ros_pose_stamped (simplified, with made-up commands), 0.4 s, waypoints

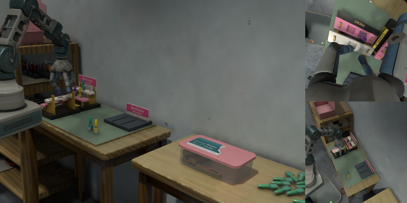R 544 149 155, 1 0 -100, 84 -55 1, 25, tips 0 -22 157, 124 0 138, 0 22 157, -124 0 138. Camera -843 -1136 635, 85 45 -28, 48 -88 4
pose: {position: {x: 0.5442, y: 0.1495, z: 0.1547}, orientation: {x: 0.880, y: 0.475, z: 0.005, w: 0.001}}
gripper: {position: 0.0253}
thumb: {thumb_x: 0.0000, thumb_y: -0.0219, thumb_z: 0.1569}
index: {index_x: 0.1238, index_y: 0.0000, index_z: 0.1383}
middle: {middle_x: 0.0000, middle_y: 0.0224, middle_z: 0.1572}
ring: {ring_x: -0.1239, ring_y: 0.0000, ring_z: 0.1379}

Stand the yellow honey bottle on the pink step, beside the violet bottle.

pose: {position: {x: 0.4865, y: 0.0128, z: 0.1463}, orientation: {x: 0.756, y: 0.654, z: 0.004, w: 0.000}}
thumb: {thumb_x: 0.0000, thumb_y: -0.0223, thumb_z: 0.1569}
index: {index_x: 0.1243, index_y: 0.0000, index_z: 0.1383}
middle: {middle_x: 0.0000, middle_y: 0.0225, middle_z: 0.1566}
ring: {ring_x: -0.1241, ring_y: 0.0000, ring_z: 0.1377}
